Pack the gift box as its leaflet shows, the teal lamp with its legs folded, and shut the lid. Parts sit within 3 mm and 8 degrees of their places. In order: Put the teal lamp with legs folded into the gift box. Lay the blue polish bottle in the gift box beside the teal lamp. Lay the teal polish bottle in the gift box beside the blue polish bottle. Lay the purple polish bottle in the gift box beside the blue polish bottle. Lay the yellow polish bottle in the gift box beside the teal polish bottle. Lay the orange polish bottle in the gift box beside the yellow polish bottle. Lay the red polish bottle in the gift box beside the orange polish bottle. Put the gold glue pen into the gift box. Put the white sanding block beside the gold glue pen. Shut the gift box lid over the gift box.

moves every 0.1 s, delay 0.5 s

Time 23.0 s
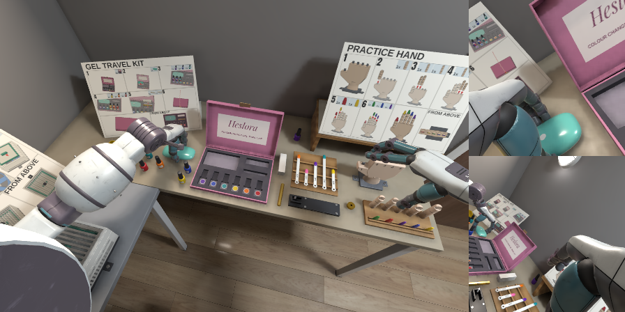C555 R600621321479591537455458579119t521486652i530630654m506630655e646607173 L447680384500600500486500401060t522484653i530404655m506404655e377628264 E513554

L556486487499503500500
L558497486500503500500
L553509487500502500500
L545518489500502499500
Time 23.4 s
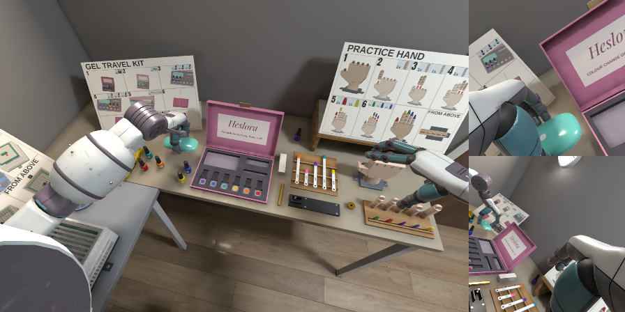C555 R600621321479591537455458579119t521486652i530630654m506630655e646607173 L457659382500600501485500401060t522484653i530404655m506404655e378626270 E513554

L531526492500502499500
L518530495
L510529497
L507525498
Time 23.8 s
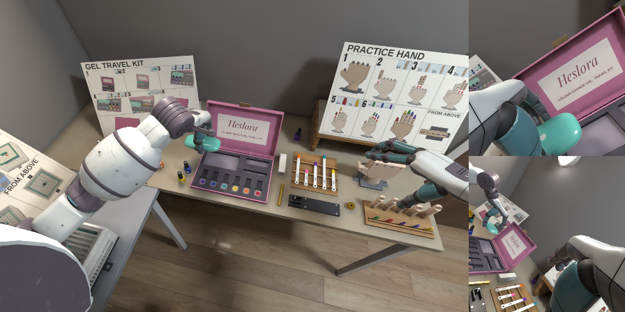C555 R600621321479591536455458579119t521486652i530630654m506630655e646607173 L480657376500600500481500402060t522484653i530404655m506404655e392633277 E513554

L504515498500501500500e500502498
Le498499501
hold
hold
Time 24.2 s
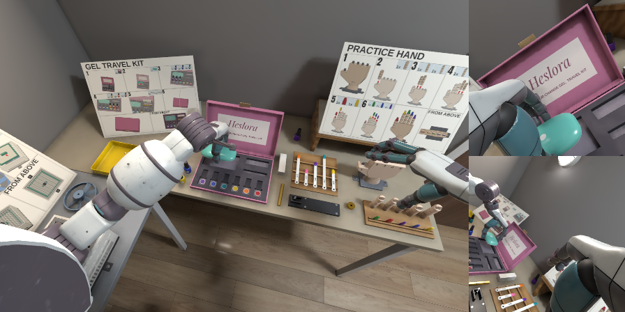C555 R600621321479591537455458579119t521486652i530630654m506630655e646607173 L490667374500600500479500402060t522484653i530404655m506404655e398638275 E513554

L500504500
L500506501500500499500
L500506501
L499505501t501484498i500509498
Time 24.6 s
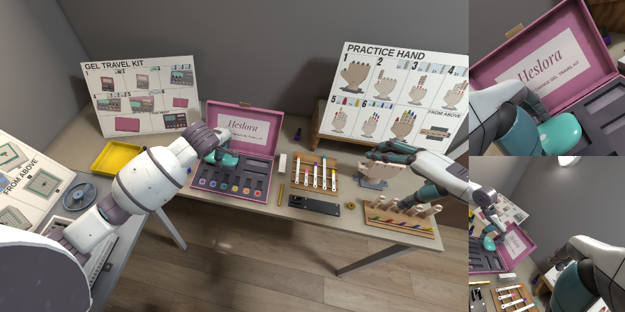C555 R600621321479591537455458579119t521486652i530630654m506630655e646607173 L491672373500600500479500402060t522484653i530404655m506404655e400639274 E513554

hold
L500501500t501488499i500507499m500504499
Lt500496500i500502500m500501500
Lt499500500i500500501m500499500
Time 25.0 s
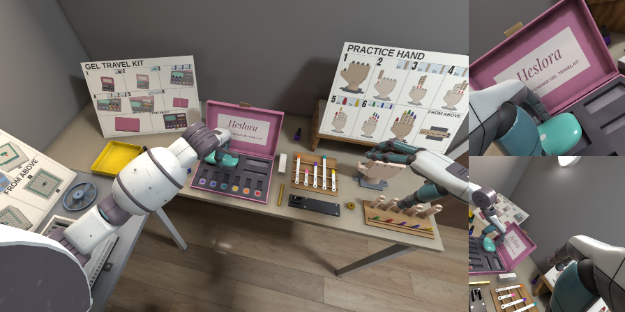C555 R600621320479591537455458579119t521486652i530630654m506630655e646607173 L491674374501600500479500402060t522484653i530404655m506404655e400639273 E513554

Lt500501500i500499500
Lm500499500
Lt500502500i500496500m500496500
Lt500504500i500493500m500494500
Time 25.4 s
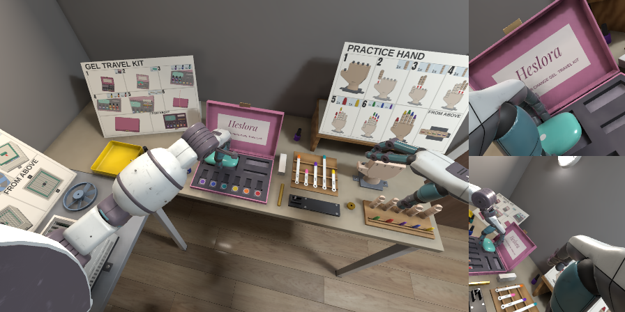C555 R600621321479591537455458579119t521486652i530630654m506630655e646607173 L491675374501600500479500402060t522485653i530404654m506404655e400639273 E513554

Lt500503500
Lt500501500i500497500
hold
Lt500499500
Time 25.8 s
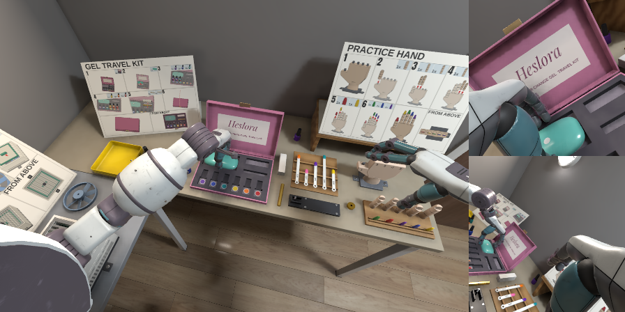C555 R600621321479591537455458579119t521486652i530630654m506630655e646607173 L491675374501600500479500402062t522485653i530403655m506403655e400639273 E513554

L499499499
L499499498
L500499497
L500499498
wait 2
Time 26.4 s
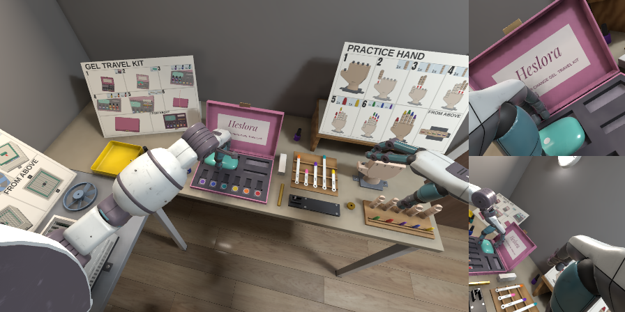C555 R600621321479591537455458579119t521486652i530630654m506630655e646607173 L491675374501600500479500402071t522488653i530397655m506397655e399639272 E513554

hold
L499488499500501501500
L498475498501502501500
L495466496504505503500
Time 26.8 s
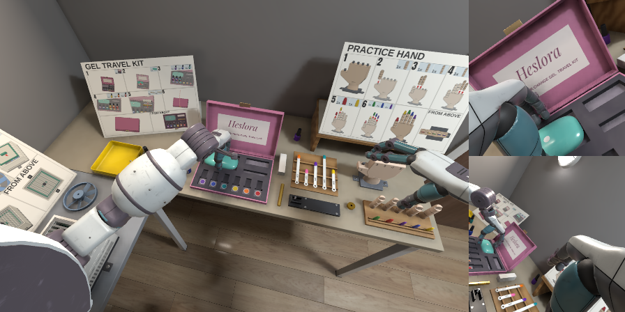C555 R600621321479591537455458579119t521486652i530630654m506630655e646607173 L491675373501600500479500402070t522487653i530397655m506397655e399639272 E513554

L492467492506509505500
L490471492506510505500
L492479494505508504500
L495489497
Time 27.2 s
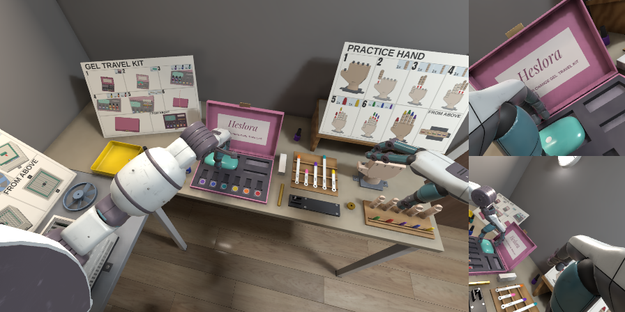C555 R600621321479591537455458579119t521486652i530630654m506630655e646607173 L491669373500600501477501403070t522487653i530397655m506397655e398638273 E513554

hold
L500500500500501500500
hold
hold
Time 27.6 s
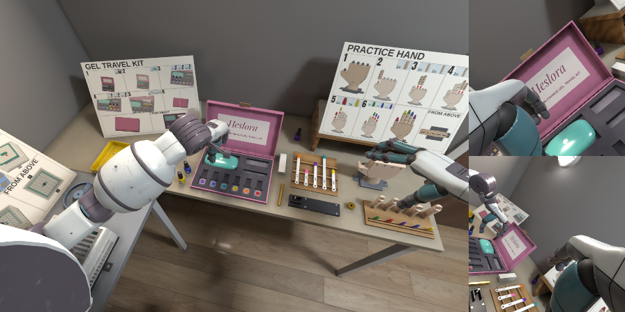C555 R600621321479591537455458579119t521486652i530630654m506630655e646607173 L487657370494599510465508407070t522487653i530397655m506397655e390633275 E513554

hold
Lt500503500i499496500m500506498
Lt500511501i497487501m500522487
Lt500518500i494479499m501539467
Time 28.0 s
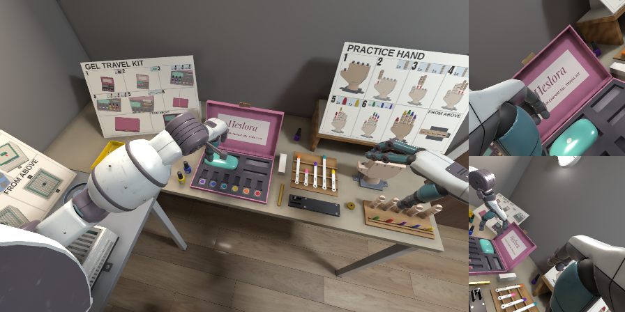C555 R600621321479591537455458579119t521486652i530630654m506630655e646607173 L486656370494599511463508407070t522487653i530397655m506397655e389632275 E513554

Lt500521499i493480498m502540452
Lt500516498i495489498m504525454
Lt500509498i497494498
Lm500502489
Lm500500496
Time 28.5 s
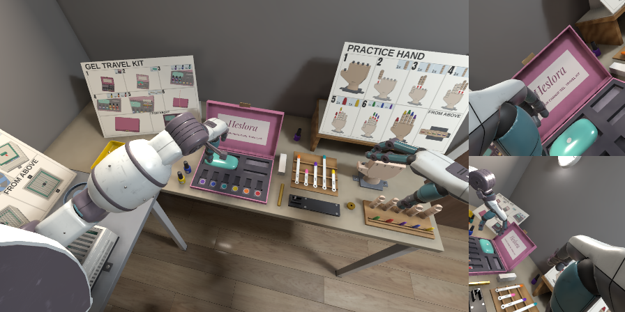C555 R600621321479591537455458579119t521486652i530630654m506630655e646607173 L486656370494599511463508407074t521494654i528388656m505412647e389632275 E513554

L499499499500501501500t500495501i500508502m500500498
L494499495504506503500t500491501i500512502
L489499491509512506500t500488501i500514501e472483493
L484499487512516509500t500489500i500511500
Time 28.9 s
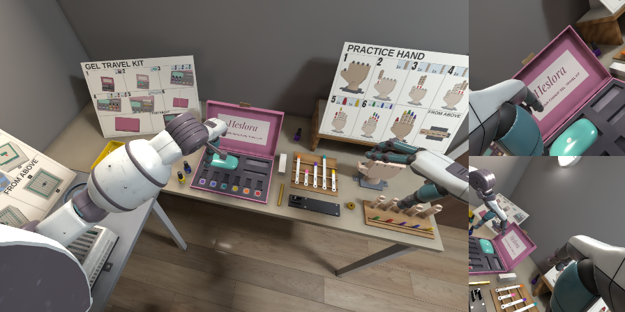C555 R600621321479591537455458579119t521486652i530630654m506630655e646607173 L486656370494599511463508407084t521513652i522372653m508445596e389632275 E513554

L482498485513519510500t500489500i500510500
L480499485513520510500t500489500i500510500
L480500486514521510500t500489500i500511500
L480502485514521510500t500489500i500511500
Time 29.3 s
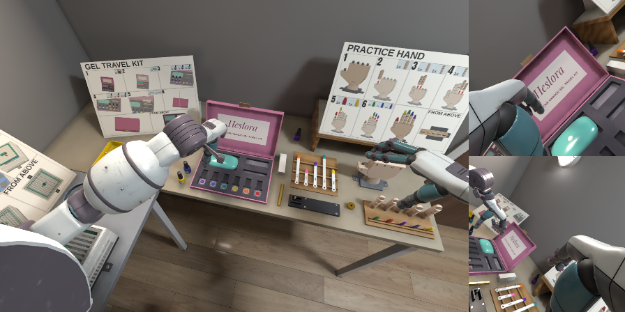C555 R600621320479591537455458579119t521486652i530630654m506630655e645607173 L485656368491598515457510410073t522507653i521381655m508445593e387631274 E513554

L479503485514520510500t500489500i500511500
L479503485513520510500t500489500i501511500
L479504486513520510500t500490500i501511500
L479504486514520510500t500491500i500504500
